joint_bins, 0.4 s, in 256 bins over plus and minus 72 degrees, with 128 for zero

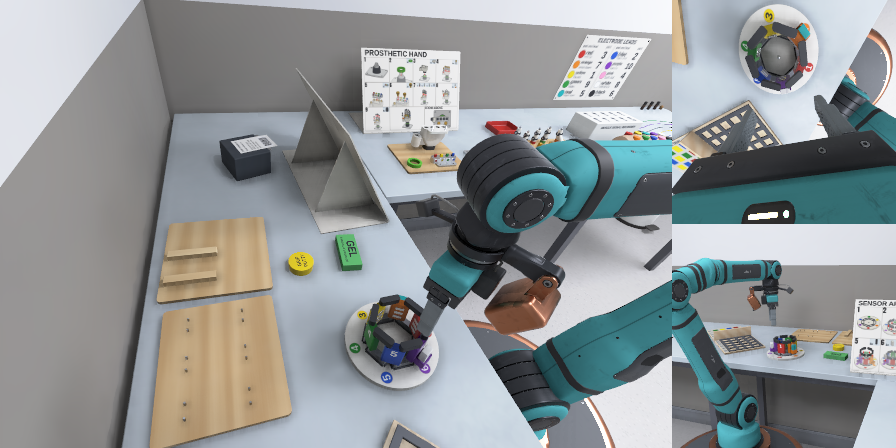R joints 22 -31 126 0 85 -131, 325 -104 946, 0 0 -100, -94 -33 0, 80. Camera 639 74 1353, -40 -65 -65, -89 44 10

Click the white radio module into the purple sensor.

132 130 128 128 126 124 187
